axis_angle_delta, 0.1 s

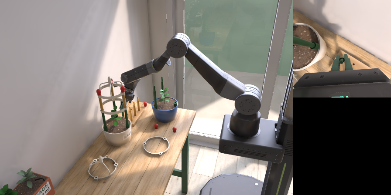R 775 -10 107, 35 24 -91, 57 -82 0, 13. Base. Camera 110 1185 988, 33 -79 -52, -94 -34 -7

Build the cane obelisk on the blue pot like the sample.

position: 0.0 0.1 2.7; rotation: -0.08 0.00 -1.00 0.3; gripper: 0.0
base: 0.0 0.0 0.0
